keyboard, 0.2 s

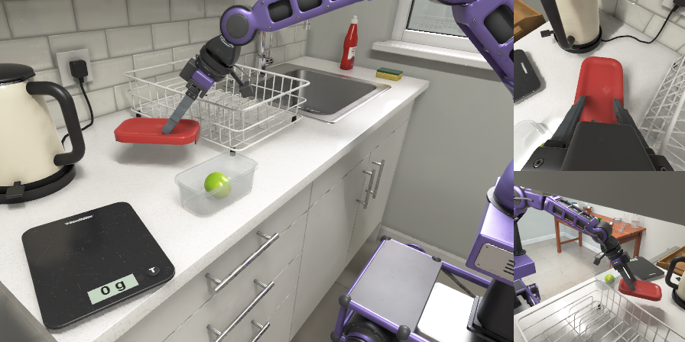R -162 299 713, -57 82 4, 6 -1 100, 52. Camera 405, 2 50 87, 100 -5 0

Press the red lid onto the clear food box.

> d4 r11 s1 q8 z3
